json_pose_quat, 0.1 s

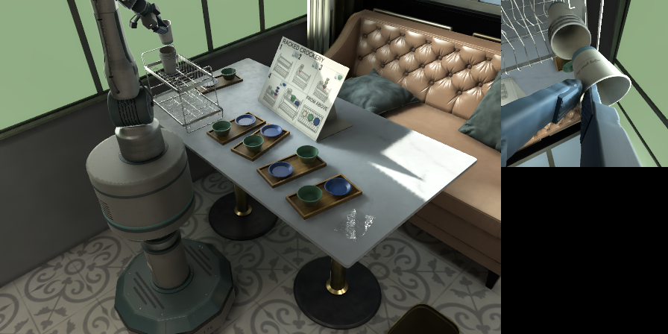R 387 385 1110, 61 29 -73, 29 79 55, 6. Base. Camera -389 -1217 1717, 46 64 -62, 78 -63 -7
{"arm": {"position": [0.387, 0.385, 1.110], "rotation": [0.281, 0.231, 0.902, 0.232], "gripper": 0.006}, "base": [0.000, 0.000, 0.000]}

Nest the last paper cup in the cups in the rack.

{"arm": {"position": [0.387, 0.385, 1.108], "rotation": [0.271, 0.231, 0.908, 0.221], "gripper": 0.007}}
